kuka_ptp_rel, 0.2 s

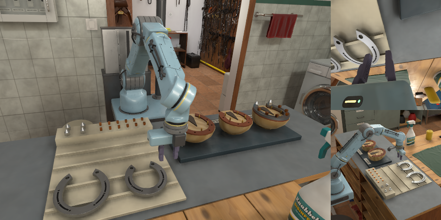R joints -1 43 0 76 -20 72 -17, 667 7 80, 0 -1 -100, 3 100 -1, 33. Torso joints 437. Base. Camera 1159 -196 486, -85 30 -44, 31 95 3

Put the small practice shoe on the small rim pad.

PTP_REL {A1 2.10, A2 1.81, A3 0.91, A4 -1.68, A5 -0.70, A6 -0.07, A7 -5.24}
